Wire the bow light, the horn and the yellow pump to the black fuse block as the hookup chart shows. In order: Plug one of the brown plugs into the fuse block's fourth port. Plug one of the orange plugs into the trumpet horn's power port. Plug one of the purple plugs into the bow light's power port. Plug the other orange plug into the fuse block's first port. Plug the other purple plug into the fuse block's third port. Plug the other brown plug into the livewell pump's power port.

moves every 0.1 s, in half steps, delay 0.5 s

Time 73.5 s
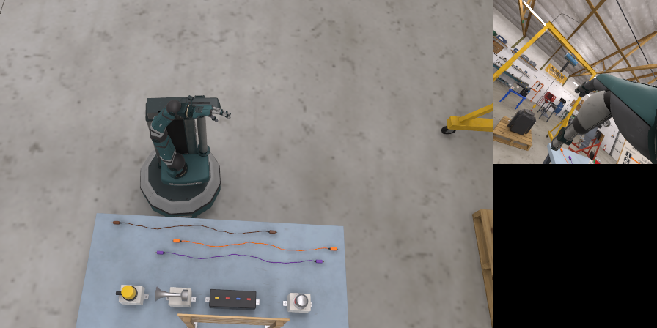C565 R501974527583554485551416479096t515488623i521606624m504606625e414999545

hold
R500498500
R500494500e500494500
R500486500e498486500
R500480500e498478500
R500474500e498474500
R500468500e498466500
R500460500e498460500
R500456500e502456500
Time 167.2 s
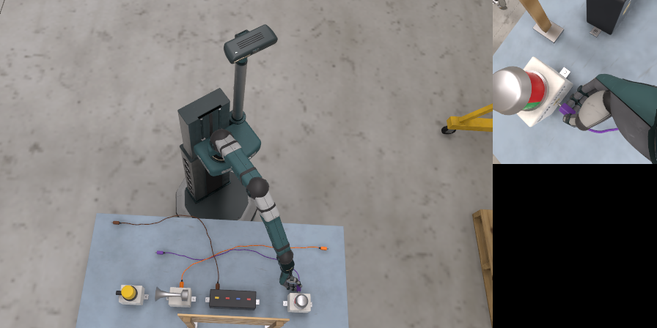C565 R596999338575556466436574481012t515529624i524558625m506554625e541953427

Rt502518495
Rt503522493i499491497m499489494
Rt504534486i498485494m498484491
Rt505537483i497484493m497482489
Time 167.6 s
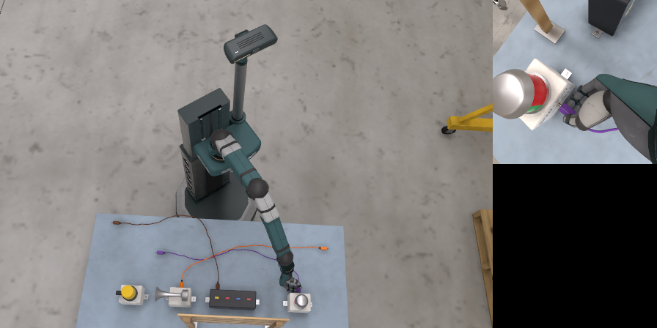C565 R595999337575556465436574481012t515529624i523558625m506554625e541954427

Rt505537483i497483493m498481489
R502498498
hold
hold
R501496494
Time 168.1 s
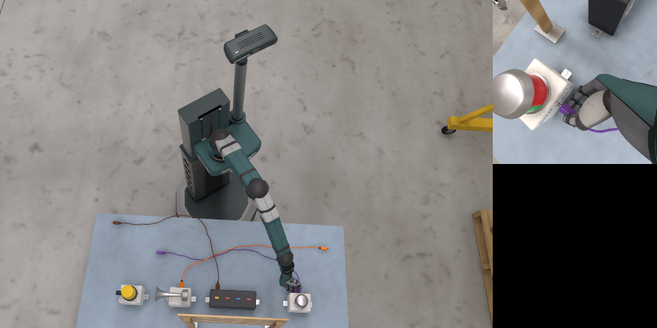C565 R595999337575556465436574481010t515530624i524557625m506554625e541954427

R502496488
R502496484
R504494481
R504494481
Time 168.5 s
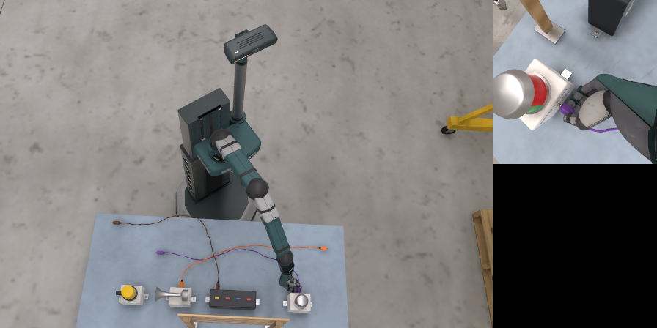C565 R595999337575556465436574481010t515531624i524557625m506554625e541954427

R505494477
R505494477i496482492m499480488
R503494477498500498500t506538482i496483492m499482490
R504494471
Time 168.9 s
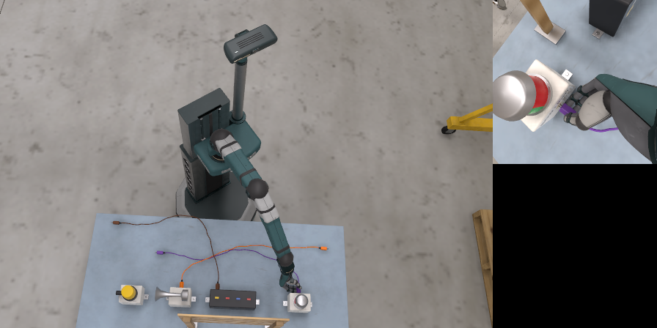C565 R595999336575557466435574482010t514531624i524557625m505554625e541956426

R500502498500500500500
hold
R501504496
hold
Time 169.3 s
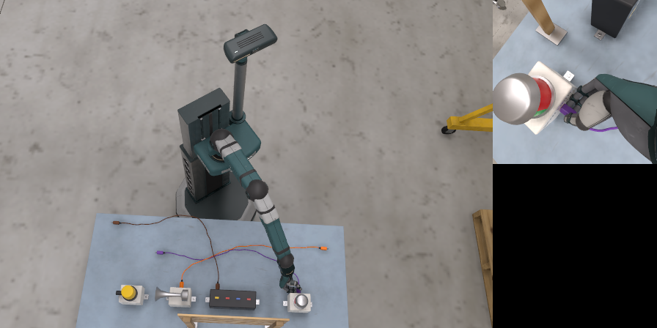C565 R595999335575557466435574482010t513530624i524557625m506554625e541957425

hold
hold
R500502500
R501502504
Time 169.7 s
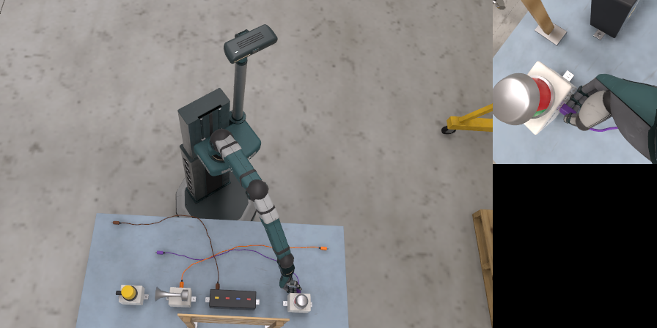C565 R595999335574558466435574483010t514530624i523556624m507554625e541957426

R501502504
Rt504535485i497486494m497484491
Rt505538482i497484493m497482490
hold
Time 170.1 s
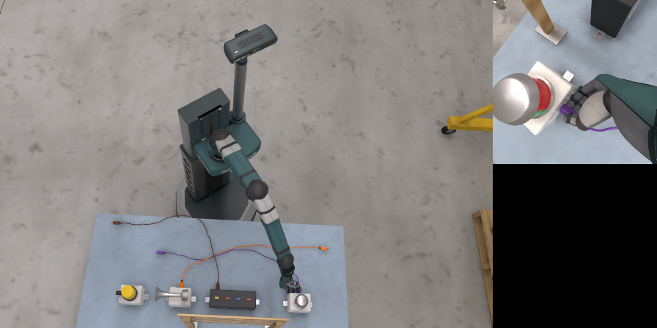C565 R595999335574557466435574482010t514530624i523556624m507554625e541957426

hold
Rt502529489i497488495m497486492
R498500502t501510498i498496499m499495498
Rt500499500i499501500m501501500
R497498504t500497500i500503500m502503500
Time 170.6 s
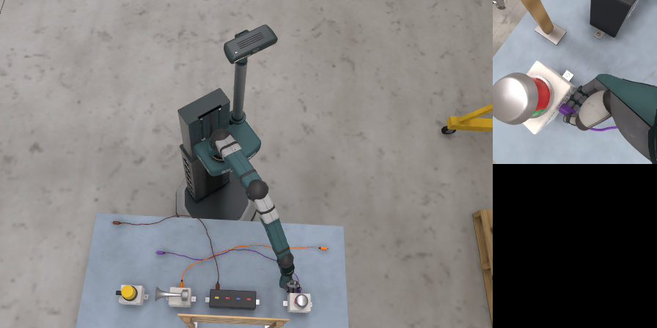C565 R595999335575557466435574482010t515530624i525556625m508554625e541956426

R497498504t500496499i500505499m501505499
R493496505t500486499i500518500m501522499
R487488512t500477499i500523501m500528500
R485480522t500484500i500520501m499522500
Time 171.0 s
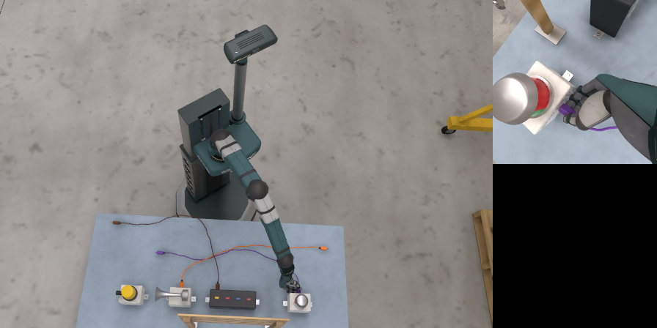C565 R595999335575557466435574482013t515528625i524557625m507555626e541956426

R482474531t500493500
R480472535t500501500
R484472534498494502500
R490474534497488504500
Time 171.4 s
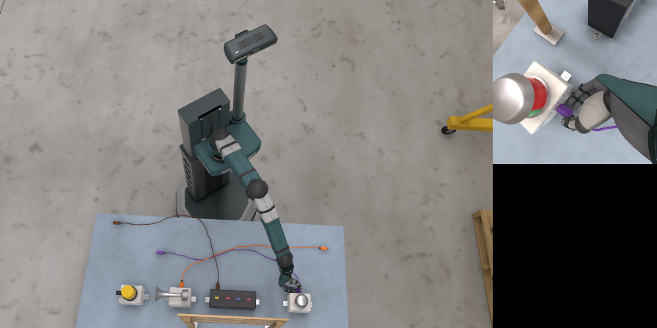C565 R593999337574557466435574482043t515515624i524573625m508574625e540953427

R496480529495482507500
R503484522493478507500
R506486517491474509500
R510490513489468511500
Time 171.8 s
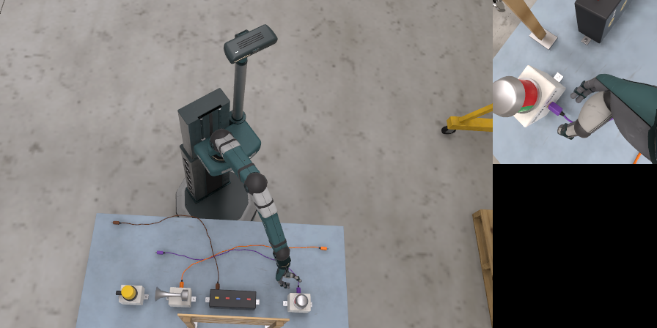C565 R590999344575557467435573481060t515509624i524583625m507584625e538942430

R511490511487468512500
R511492511487468512500
R511492511487468512500
R512490513487468512500
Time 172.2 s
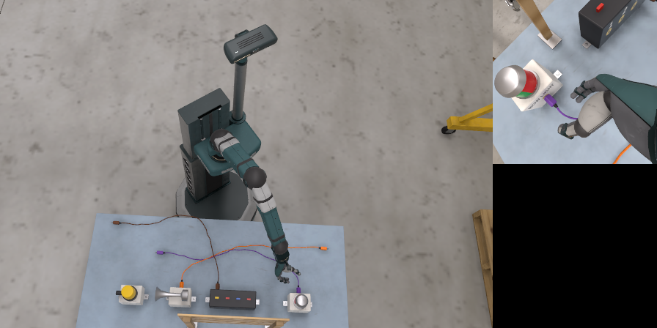C565 R590999350576560475435568467060t515509624i524583625m507584625e537937433

R512490513488468514500
R512490513488468514500
R514492512487468512500
R516492512487468512500
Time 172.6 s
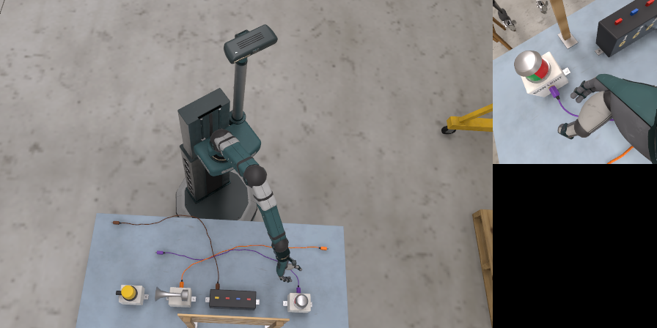C565 R592999352575565488440559445060t515509624i524583625m507584625e537935434

R518494516487468512500
R522496517487468512500
R529500520487468512500
R533502524487468510500
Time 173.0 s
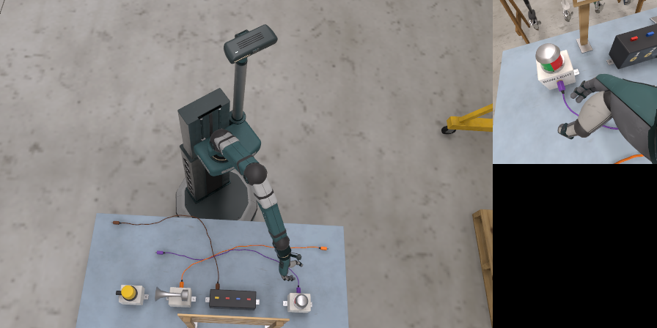C565 R594999355570572499450547427060t515509624i524583625m507584625e538933436

R538504527487468510500
R540504527485468510500
R542506529485468510500
R542506529485468510500
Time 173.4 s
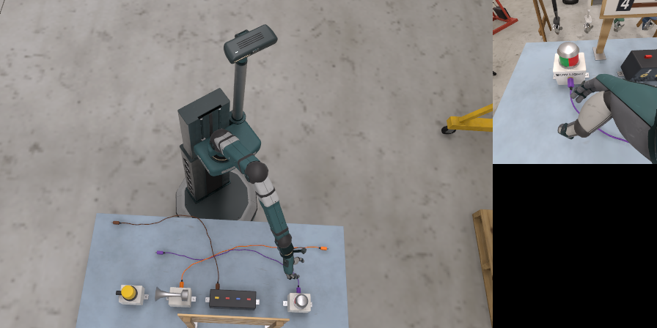C565 R599999359562578508466536413060t515509624i524583625m507584625e539933437

R542506529487470510500
R540506531485470510500
R543506533485468510500
R545506534485468510500
